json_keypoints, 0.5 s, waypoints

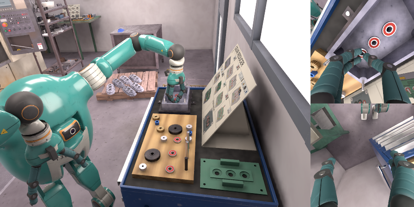R 367 -149 1073, 0 0 -100, 0 100 0, 126, tips 0 -75 146, 12 74 147, -12 74 147. L 362 463 1002, -2 -5 -100, 38 92 -6, 2, tips 0 10 145, 12 -8 147, -12 -9 146. Base. Camera 842 -281 1534, -54 66 -52, 80 59 -8
{"right": {"points": [366.7, -149.4, 1193.3, 367.0, -222.4, 1073.3, 367.0, -76.3, 1073.4], "thumb": [0.0, -74.9, 145.6], "index": [11.5, 73.7, 146.7], "middle": [-11.5, 73.7, 146.7]}, "left": {"points": [363.8, 469.5, 1122.0, 366.0, 473.1, 1001.6, 357.6, 452.8, 1002.8], "thumb": [0.0, 10.3, 145.0], "index": [11.5, -8.4, 146.7], "middle": [-11.5, -9.1, 146.2]}, "base": [0.0, 0.0, 0.000]}

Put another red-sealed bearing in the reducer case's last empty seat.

{"right": {"points": [366.8, -149.4, 1193.3, 367.1, -222.4, 1073.3, 367.0, -76.3, 1073.3]}, "left": {"points": [364.9, 469.8, 1110.3, 367.5, 474.6, 989.8, 358.1, 452.0, 991.2], "thumb": [0.0, 9.5, 144.8], "index": [11.5, -10.6, 146.6], "middle": [-11.5, -9.3, 146.3]}}
